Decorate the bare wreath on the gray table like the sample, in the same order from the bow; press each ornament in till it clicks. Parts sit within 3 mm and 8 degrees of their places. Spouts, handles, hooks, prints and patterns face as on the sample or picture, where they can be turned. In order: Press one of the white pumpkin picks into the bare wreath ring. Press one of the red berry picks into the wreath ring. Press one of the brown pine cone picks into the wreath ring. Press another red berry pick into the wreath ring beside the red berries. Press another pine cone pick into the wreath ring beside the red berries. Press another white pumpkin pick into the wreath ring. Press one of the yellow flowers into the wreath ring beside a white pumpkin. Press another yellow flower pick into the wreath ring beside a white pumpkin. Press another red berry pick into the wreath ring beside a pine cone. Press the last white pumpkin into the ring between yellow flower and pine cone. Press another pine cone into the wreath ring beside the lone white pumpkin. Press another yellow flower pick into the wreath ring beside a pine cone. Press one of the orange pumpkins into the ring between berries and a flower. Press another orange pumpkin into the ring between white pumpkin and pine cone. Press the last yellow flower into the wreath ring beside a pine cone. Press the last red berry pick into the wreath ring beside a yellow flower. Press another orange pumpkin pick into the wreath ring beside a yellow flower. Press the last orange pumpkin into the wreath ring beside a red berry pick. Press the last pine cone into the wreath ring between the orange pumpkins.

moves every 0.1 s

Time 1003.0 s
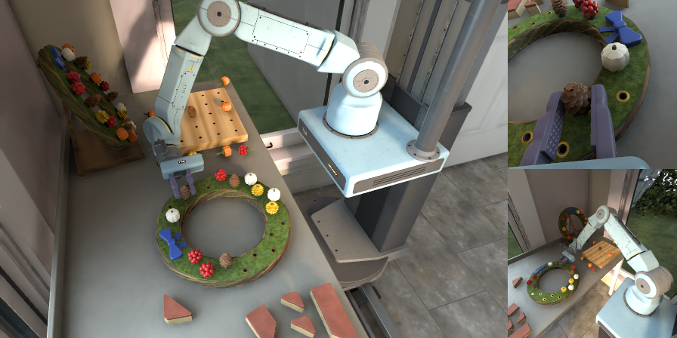C544 R456668403532531411406499466026e479587479

R500506500
R500505500
R500506500
R500506500
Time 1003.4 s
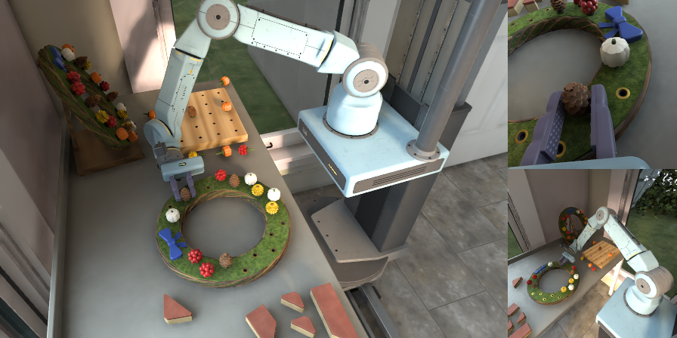C544 R456670403532531410406500466026e478589478

R500508500
R500510501501500501500
R499501500500500500500
R499501500501500501500
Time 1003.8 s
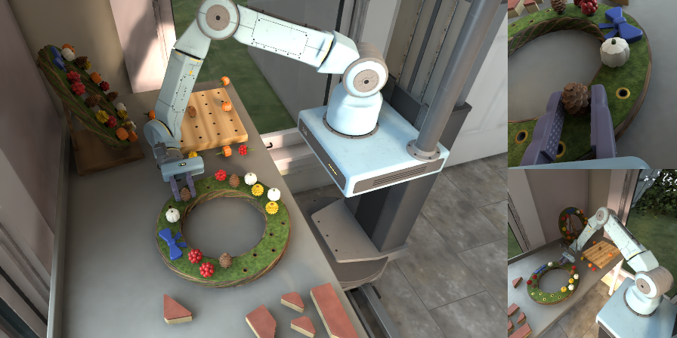C544 R456670403532530410406500466026e478589479

hold
R500501500
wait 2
R500501500501500500510
R500501501501500500507
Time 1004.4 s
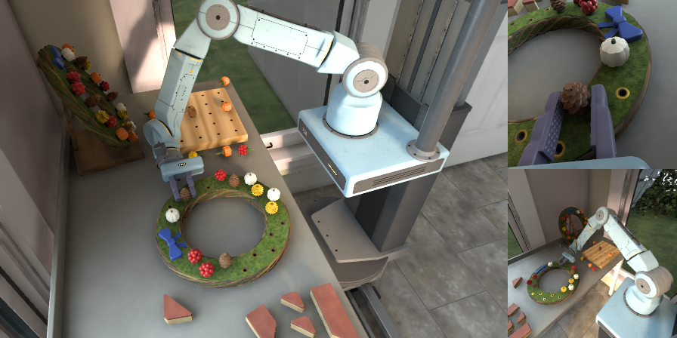C544 R456670403532531411406500466032e478589478

hold
hold
hold
R500499499
R499499499
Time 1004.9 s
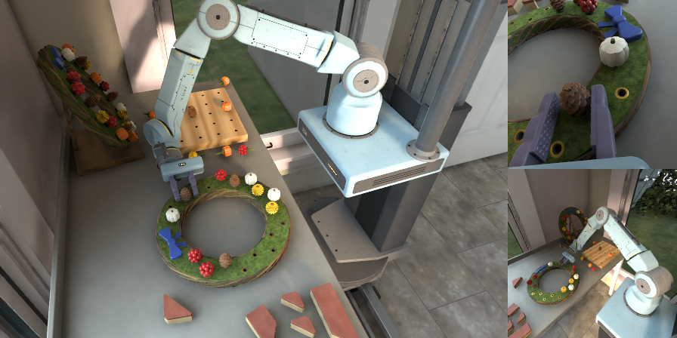C544 R456670403532531411406500466033e478588478

R498496499
R499492500
R499483504501501501500
R498473510503501501500
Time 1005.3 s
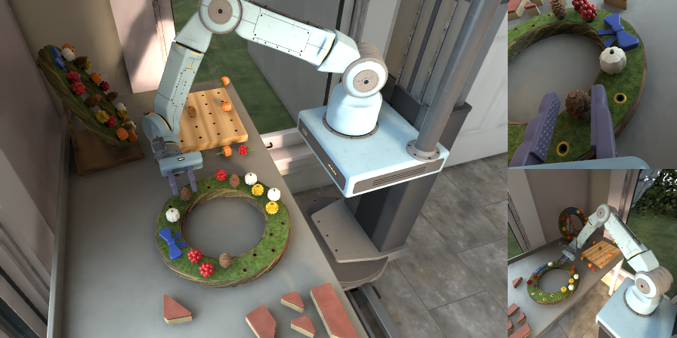C544 R455665404531533411406499467033e480585478

R495475525509502500500
R492485542516504500505
R489493554520505501500
R489496557522505501500
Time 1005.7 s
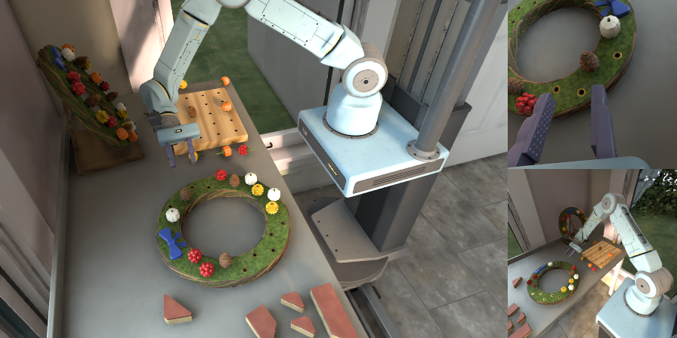C544 R452659420527550418404505472038e488570481

R488499557522506501500
R488500557521506501500
R488501559521505501500
R489502559522505501500
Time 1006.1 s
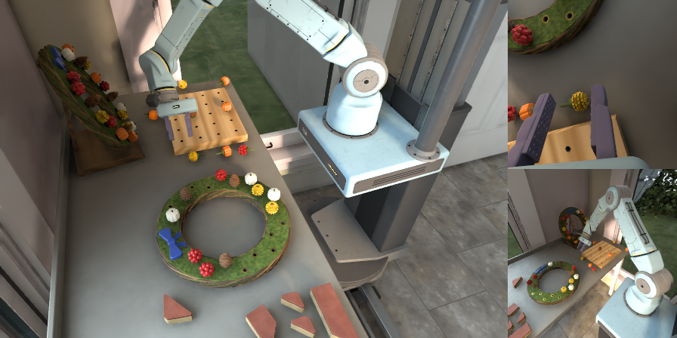C544 R447658449519577439402512484038e494561481

R489503558522506501500
R488503559522506501500
R488503558521505501500
R488503559522505501500
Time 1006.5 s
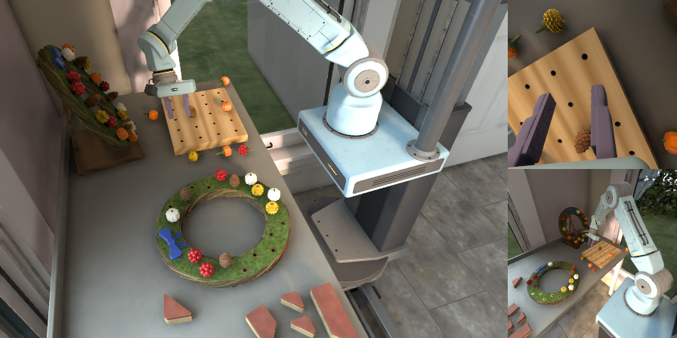C544 R442659475514593465401513497038e496558479

R489504560522505501500
R489505559522506501500
R489505559522506501500
R489505560522505501500
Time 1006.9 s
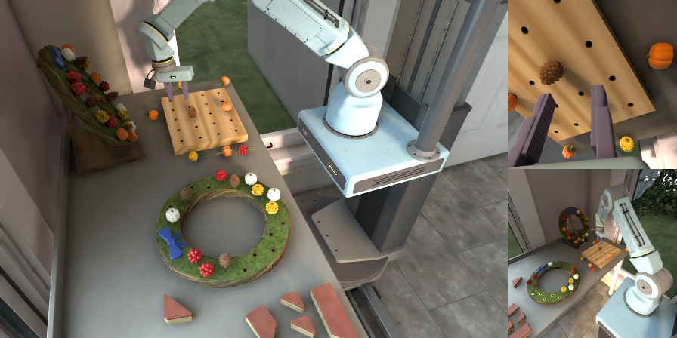C544 R439660497511599491401512508038e494560477

R489507561522505501500
R489507560521505501500
R489508559521505501500
R490510560521506501500
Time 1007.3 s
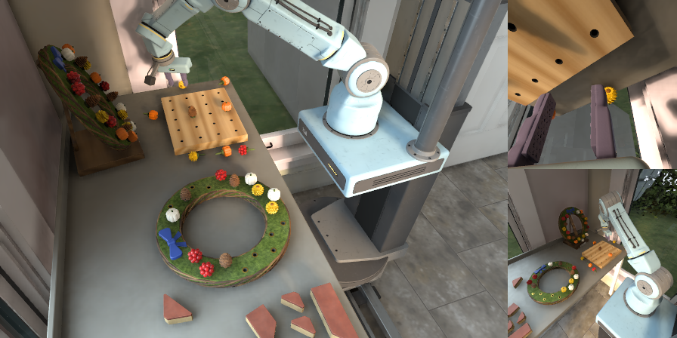C544 R434663527510596525402505520038e488569476

R491513554519505501500
R493515545516504501500
R495515530511502501500
R497512515506501500500
